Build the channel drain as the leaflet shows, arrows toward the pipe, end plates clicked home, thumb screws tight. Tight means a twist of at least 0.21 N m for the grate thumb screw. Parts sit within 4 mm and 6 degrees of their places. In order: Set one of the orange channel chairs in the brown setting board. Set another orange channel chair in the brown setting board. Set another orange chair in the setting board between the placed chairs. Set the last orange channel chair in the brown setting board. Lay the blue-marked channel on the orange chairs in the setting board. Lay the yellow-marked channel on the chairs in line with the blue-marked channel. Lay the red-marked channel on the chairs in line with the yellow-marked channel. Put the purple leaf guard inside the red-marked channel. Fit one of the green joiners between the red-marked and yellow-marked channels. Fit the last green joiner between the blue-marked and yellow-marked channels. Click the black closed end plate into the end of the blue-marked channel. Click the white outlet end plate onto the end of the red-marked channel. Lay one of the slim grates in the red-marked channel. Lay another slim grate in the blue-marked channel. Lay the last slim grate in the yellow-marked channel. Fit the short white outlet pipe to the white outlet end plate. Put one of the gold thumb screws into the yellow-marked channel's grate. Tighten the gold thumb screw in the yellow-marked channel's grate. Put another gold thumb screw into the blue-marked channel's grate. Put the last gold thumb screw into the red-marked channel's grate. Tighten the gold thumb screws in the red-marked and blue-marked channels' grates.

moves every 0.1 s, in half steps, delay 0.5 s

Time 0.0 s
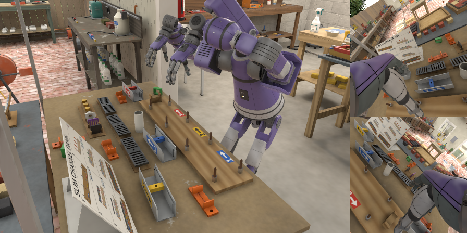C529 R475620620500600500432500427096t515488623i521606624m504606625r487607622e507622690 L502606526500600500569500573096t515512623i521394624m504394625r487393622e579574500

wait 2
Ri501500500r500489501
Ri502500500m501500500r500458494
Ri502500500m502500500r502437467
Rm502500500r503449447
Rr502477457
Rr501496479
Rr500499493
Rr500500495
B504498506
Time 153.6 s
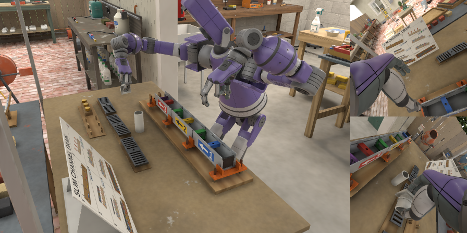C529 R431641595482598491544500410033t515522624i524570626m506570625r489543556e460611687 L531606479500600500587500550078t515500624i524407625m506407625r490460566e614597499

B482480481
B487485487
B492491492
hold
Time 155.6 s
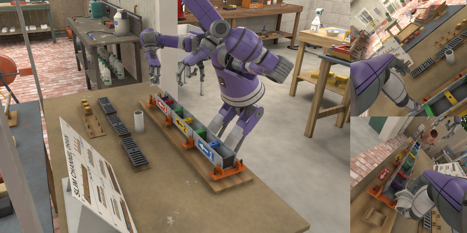C529 R471642612485599494541500409033t515522624i524570626m506570625r489543556e459611706 L514606516500600500593500537078t515500624i524407625m506407625r490460566e600597522

hold
R498506500502498498500
R498512498506496498500
R500516498
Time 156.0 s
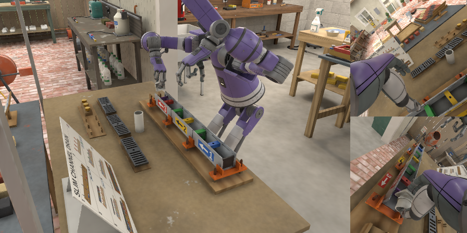C529 R475646609486599493543500410033t515522624i524570626m506570625r489543556e458612704 L514606516500600500593500537078t515500624i524407625m506407625r490460566e600597522

R500518500
R500516500
R498514500
R496508498
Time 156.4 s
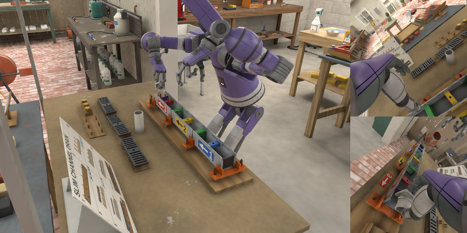C529 R475648609487599495544501410033t515522624i524570626m506570625r489543556e458612703 L514606516500600500593500537078t515500624i524407625m506407625r490460566e600597522

R494504498500500502500
R500504500496500506500
R504504502495500512500
R506506504495500512500
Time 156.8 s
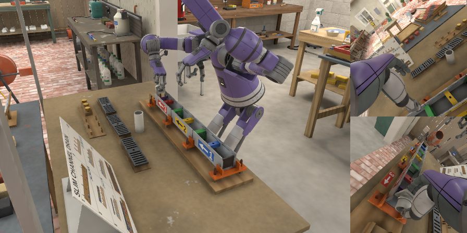C529 R475651609487599496544502410033t515522624i524570626m506570625r489543556e458614703 L514606516500600500593500537078t515500624i524407625m506407625r490460566e600597522

R506506504495500510500
R504506502496500506500
R502506500
R500508500
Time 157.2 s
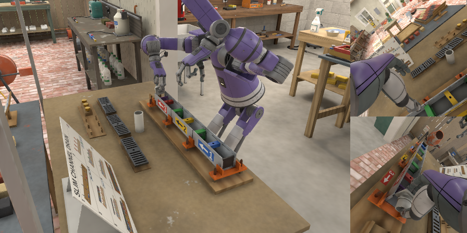C529 R474652609482598494544502410033t515522624i524570626m506570625r489543556e458614704 L514606516500600500593500537078t515500624i524407625m506407625r490460566e600597522

R500508500
hold
hold
hold
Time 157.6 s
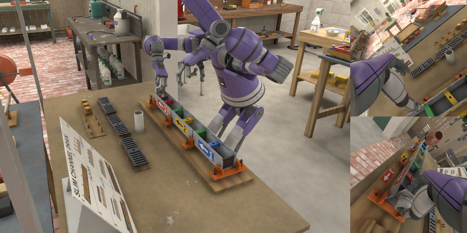C529 R475653609478597491544502410033t515522624i524570626m506570625r489543556e459615706 L514606516500600500593500537078t515500624i524407625m506407625r490460566e600597522

R500510500t503530490i498485495m500487495r501500501
R500520500t505544480i497477491m500480491
R500526500t506547477i497475490m499478490
R500528500t506548477i497473491m499477490r500500499
R502528500t506547477
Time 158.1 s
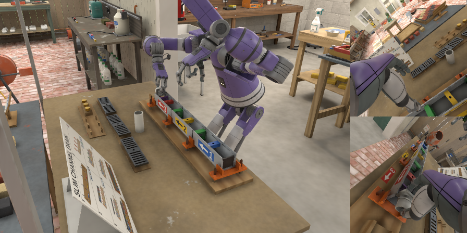C529 R475654609478597491544502410033t515522624i524570626m506570625r489543556e459615706 L514606516500600500593500537078t515500624i524407625m506407625r490460566e600597522

R502524500e502506500
R500522500i498473490e502504500
R500520500e500502504
R500522500e500508502
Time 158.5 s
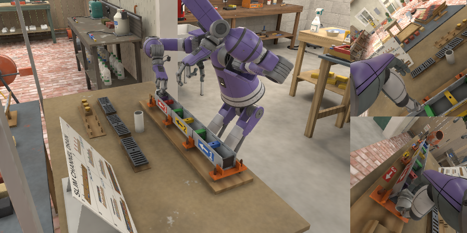C529 R475659609478597491544502410031t515524624i523570625m505570625r490543557e459618706 L514606516500600500593500537078t515500624i524407625m506407625r490460566e600597522

R500528502
R500532502
R500536502
R500536502
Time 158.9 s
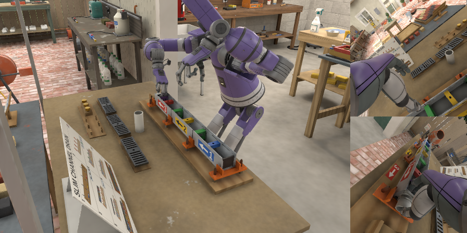C529 R475663609478597491544502410031t515523624i525569626m506569625r490543556e460619706 L514606516500600500593500537078t515500624i524407625m506407625r490460566e600597522

hold
R500524502
R500514502
R500506502
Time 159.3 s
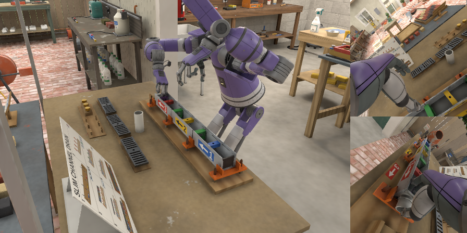C529 R475664609477597490543501410031t514522624i525568625m506568624r490543556e460619707 L515606517500600500593500537078t515500624i524407625m506407625r490460566e600597522

R500498502
R500494502
R500492502
R500492502
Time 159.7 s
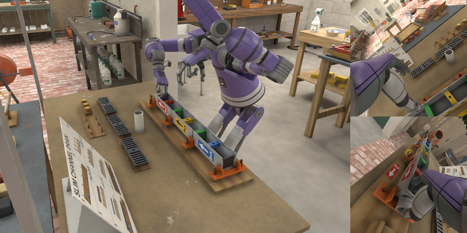C529 R475664609477597490543501410031t514521624i525567625m506568623r490543556e459619706 L514606517500600500593500537078t515500624i524407625m506407625r490460566e600597522

hold
hold
hold
R500500498
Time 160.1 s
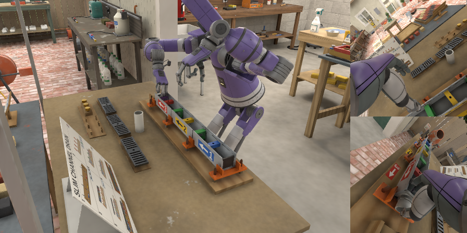C529 R475663609478597491544502410031t515522624i526568625m506568624r490543556e459619706 L514606516500600500593500537078t515500624i524407625m506407625r490460566e600597522

R500502498
R502506500
R502506500
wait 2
Rt503539486i496481494m499483494
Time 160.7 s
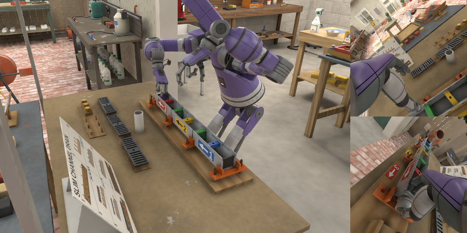C529 R475663609477597491544502410031t515522624i526568625m506568624r490543556e459619706 L514606516500600500593500537078t515500624i524407625m506407625r490460566e600597522

R500498500t501514497i498493498m500494498
R500496500t500499500i500501500m500501500
R500492500t500499500i501501500m500501500
R500474500t500499500i501502500m500502500
R498452500500502500500t500499500i500502500m500502500
R484432499502514498500t500495499i500505500m500505500r500499502
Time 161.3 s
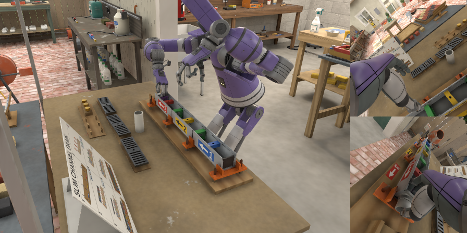C529 R475664609478597491544502410032t515521624i525568625m506568624r490543556e459619706 L514606516500600500593500537078t515500624i524407625m506407625r490460566e600597522

R464422500502530496500t500492500i499510500m500511501r500499505e498460498
R426430501502548494500t500489500i499514500m500516501r500499505e500460502
R394450503501562490500t500488500i498515500m500516500r500499505
R376470502499570488500t500492500m500510500r500499505
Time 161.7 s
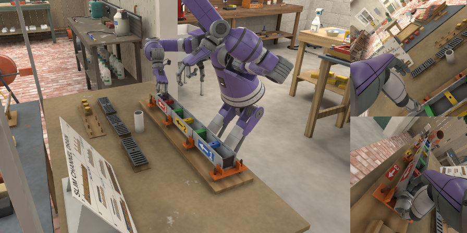C529 R475660609478597491544502410036t515519624i526570625m506571624r490543556e459617706 L514606516500600500593500537078t515500624i524407625m506407625r490460566e600597522

R370484502499570490500m500503500r500499505
R372496504497568492500i500501500
R372506504497568492500e493498478
R368518506495568492500e492496474
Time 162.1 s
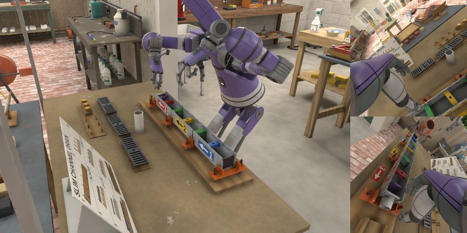C529 R464645609480598498519502402059t515510624i525583625m507584626r490542560e459610706 L514606516500600500593500537078t515500624i524407625m506407625r490460566e600597522

R370528506494568494500
R378542506494566494500
R384560505494566494500
R408574504494556498500
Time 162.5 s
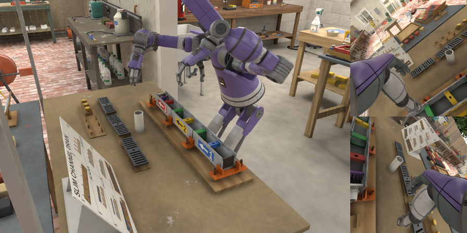C529 R437642610490599505468501405071t515503624i524590625m507590625r490540566e458609702 L514606516500600500593500537078t515500624i524407625m506407625r490460566e600597522

R434584502494544500500
R466568502496526502500
R488546501498512502500
R500524500
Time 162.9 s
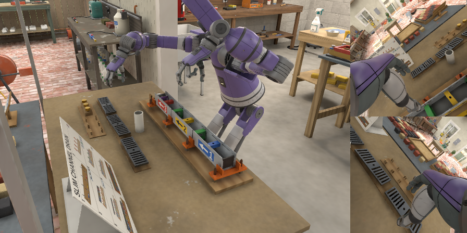C529 R410648611499600504426502432071t515503624i524590625m507590625r490540566e456611694 L514606516500600500593500537078t515500624i524407625m506407625r490460566e601597522

hold
R500502500
hold
R500504500
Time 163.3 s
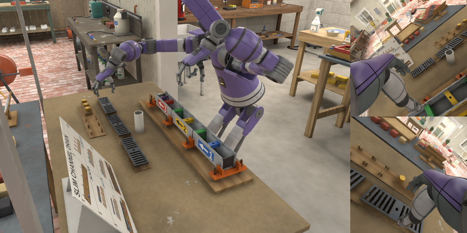C529 R398663611500600500410500456071t515503624i524590625m507590625r490540566e455617689 L514606516500600500593500537078t515500624i524407625m506407625r490460566e601597522

R500520500
R500538502e500508500
R500548502
R500544502
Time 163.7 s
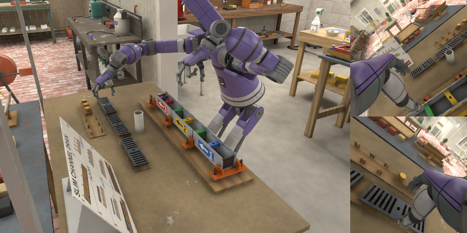C529 R398665611500600500410500456071t515503624i524590625m507590625r490540566e455618689 L514606516500600500593500537078t515500624i524407625m506407625r490460566e601597522

R500540500
R500528500
R500518500
R500514500
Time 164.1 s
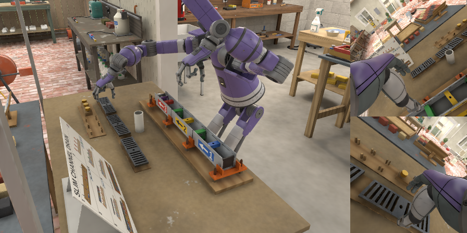C529 R398671612500600500410500456071t515503624i524590625m507590625r490540566e455620689 L514606516500600500593500537078t515500624i524407625m506407625r490460566e600597522

hold
R500502500
hold
hold
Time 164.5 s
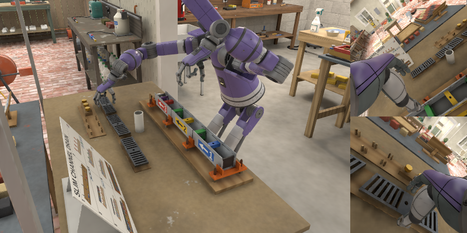C529 R398678612500600500410500456071t515503624i524590625m507590625r490540566e456623689 L514606516500600500593500537078t515500624i524407625m506407625r490460566e600597522

Rt500506500i500495500m500495500
hold
Ri500495500m500495500
Rt500505500i500495500m500495500
Rt500505500i500495500m500495500
Ri500495500m500495500
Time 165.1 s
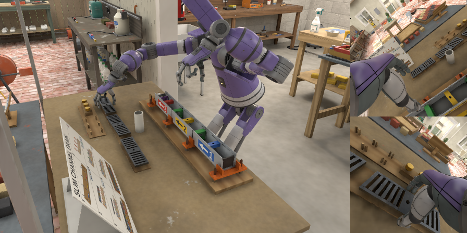C529 R398679612500600500410500456069t515504624i524589625m507589625r490540566e456623689 L514606516500600500593500537078t515500624i524407625m506407625r490460566e600597522

Rt500499500i500499500m500498500
Rt500504500i500498500
Rt501509500i499496500m500496499r500500497
Rt501513499i499495499m500495498
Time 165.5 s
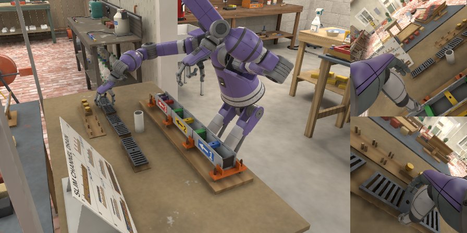C529 R398679612500600500410500456057t515510624i524582625m506582626r490540566e456623689 L514606516500600500593500537078t515500624i524407625m506407625r490460566e600597522

R500486500m500495499r500500497
R502464500t501513499i500494499m500494499r500500497
R510430495500500498500t500512499i500493500
R525400490502500498500r500500497e496454502
R549386483504500498500r500500497e496448498
R573398475e498452498
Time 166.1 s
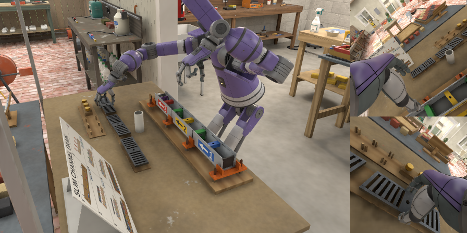C529 R398678612500600500410500456054t515512624i523581625m507581625r490541563e456623689 L514606516500600500593500537078t515500624i524407625m506407625r490460566e600597522

R592414468504500498500r500501497e497458486
R606428463506500496500e499460480
R612446461506500496500
R619456456506500496500t501512499r500501499
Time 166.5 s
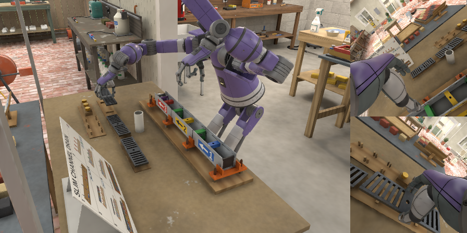C529 R404659610501600501410501456054t515512624i524581626m507581625r490541559e455615690 L514606516500600500593500537078t515500624i524407625m506407625r490460566e600597522

R621470456506500496500
R625476456506498496500e500476442
R623488456506498496500e504476436
R627494456506500496500e509480419
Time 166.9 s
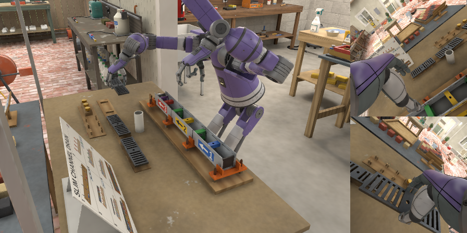C529 R426644603502600504410504456054t515512624i524581626m507581625r490542557e455607686 L514606516500600500593500537078t515500624i524407625m506407625r490460566e601597522

R627500454506500496500e515468415
R627518456506498496500e525454416
R612528461506500498500e527460422
R592542468506500496500e525490426
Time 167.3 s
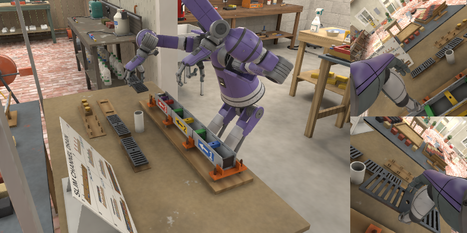C529 R452639594505600508411508456054t515512624i524581626m507581625r490542556e455602674 L514607516501600500593499537078t515500624i524407625m506407625r490460566e600597522

R567544476e518510443
R533538488502500498500e506518472
R510526497e501512490
hold
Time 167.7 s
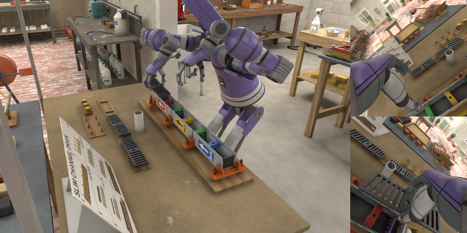C529 R478642585506599512411511456054t515512624i524581626m507581625r490542556e460594656 L514607516501600500593499537078t515500624i524407625m506407625r490460566e600597522

hold
hold
hold
R502504502498500498500
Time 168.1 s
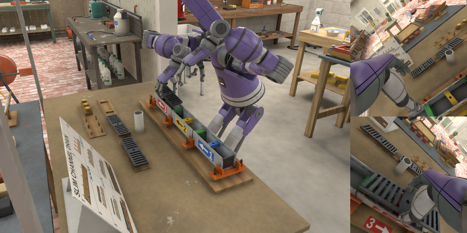C529 R487650582508599514411513456054t515512624i524581626m507581625r490542556e462597648 L514606516500600500593500537078t515500624i524407625m506407625r490460566e600597522

R502510504
R500510504
R500506502
R500502500500502500500
R500500498500506500500
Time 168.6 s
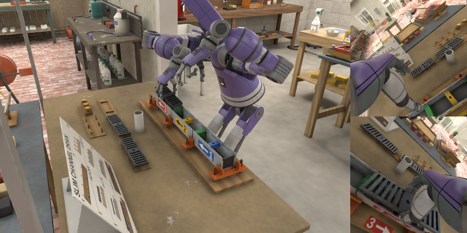C529 R487651582508599514411514456054t515512624i524581626m507581625r490542556e462597649 L514606516500600500593500537078t515500624i524407625m506407625r490460566e600597522

R500498496500508500500
R500498496498508502500
R502500500497506508500
R504502502495502512500
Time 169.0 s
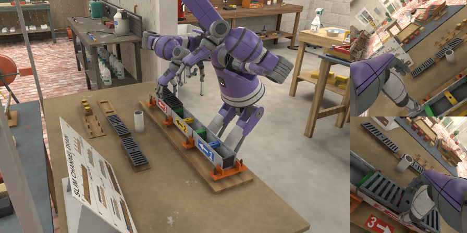C529 R488653583509599513411514456054t515512624i524581626m507581625r490542556e462598649 L514606516500600500593500537078t515500624i524407625m506407625r490460566e600597522

R504504502493498516500
R502506502493496516500
R500504502497494510500
R500504502500494504500
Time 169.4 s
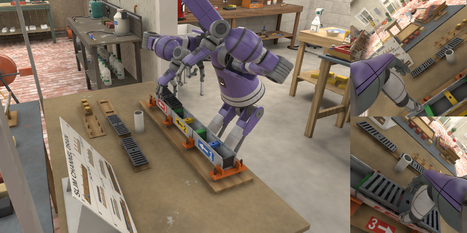C529 R488653582508599512409512461054t515512624i524581626m507581625r490542556e462598647 L514606516500600500593500537078t515500624i524407625m506407625r490460566e600597522

R500502502500494500500
R500502502500496500500
hold
hold
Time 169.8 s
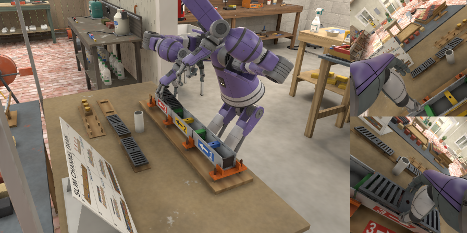C529 R488654583497600507409500459054t515512624i524581626m507581625r490542556e463598646 L514606516500600500593500537078t515500624i524407625m506407625r490460566e600597522

R500502500t501509499i499495499m499495499r500501500
Rt500503500i500498500m500498500r500501500
Rt500499500i500501500m500501500r500499500
R500500500t500499500i500502500m500502500r500499500
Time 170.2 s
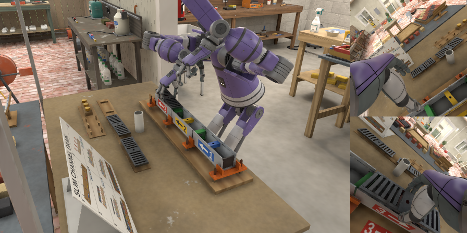C529 R488654583496600507410499456054t515512624i524581626m507581625r490542556e463598647 L514606516500600500593500537078t515500624i524407625m506407625r490460566e600597522

Rt500499500i500502500m500503500
Rt500498500i500503500m500503500
Rt500495500i500506500m500506500r500500502
Rt500494500i500506500m500506500r500499505
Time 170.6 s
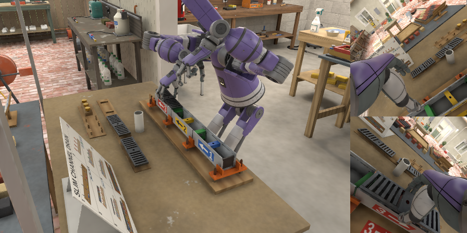C529 R488654583496600507410499456056t515510625i524581626m507581625r490543556e463598647 L514606516500600500593500537078t515500624i524407625m506407625r490460566e600597522

Rr500499505
Ri500502500r500499506
Rr500499505
Rr500499504
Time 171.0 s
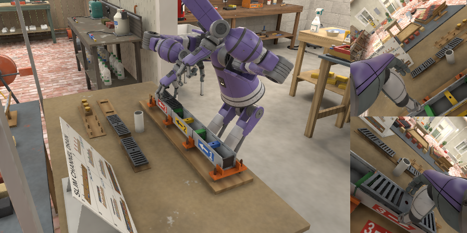C529 R488654583496600507410500456062t515508625i524585626m507585625r490542556e463598647 L514606516500600500593500537078t515500624i524407625m506407625r490460566e600597522

R500498500
R500492500r500500501
R500488500
R500482500
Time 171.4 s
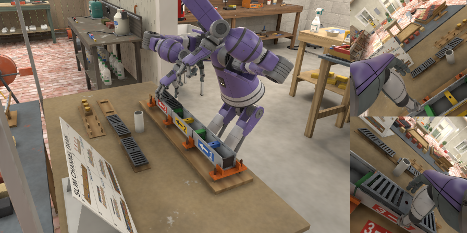C529 R488654583496600507410500456070t515504625i524589626m507589625r490541564e463598647 L514606516500600500593500537078t515500624i524407625m506407625r490460566e600597522

R500478500
R500484500
hold
hold
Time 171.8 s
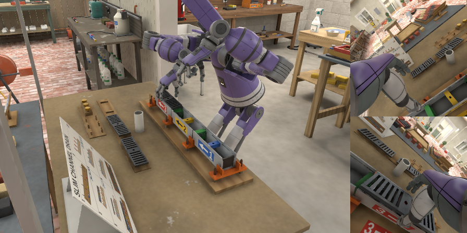C529 R488653583496600507410500456071t515504624i524589626m507589625r490540566e463597647 L514606516500600500593500537078t515500624i524407625m506407625r490460566e600597522

R498510500
R496520498e500506498
R496520498e500506498
R496514498e500506498
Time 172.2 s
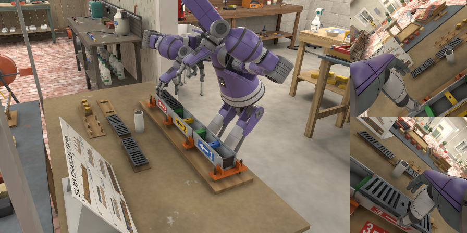C529 R488650583496600507410500456071t515504624i524589626m507589625r490540566e463596647 L514606516500600500593500537078t515500624i524407625m506407625r490460566e600597522

R496510498e498504502
R494504496
R492502497
R494498496
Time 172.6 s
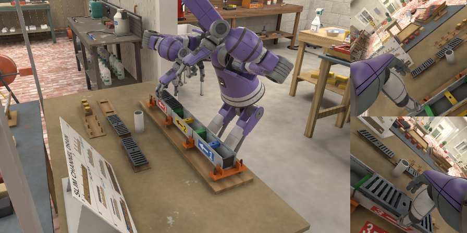C529 R487653583496600507410500456071t515504624i524589626m507589625r490540566e463597647 L514606516500600500593500537078t515500624i524407625m506407625r490460566e600597522

R500498500
R506492502
R510482505
R512474505
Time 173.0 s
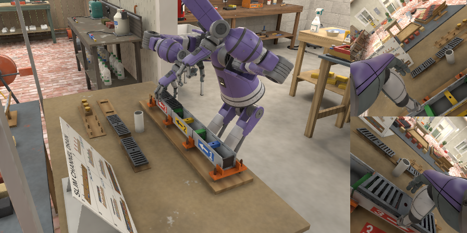C529 R486654582496600507410500456071t515503624i524589626m507589625r490540566e463597648 L514606516500600500593500537078t515500624i524407625m506407625r490460566e600597522

R508482503
hold
hold
hold
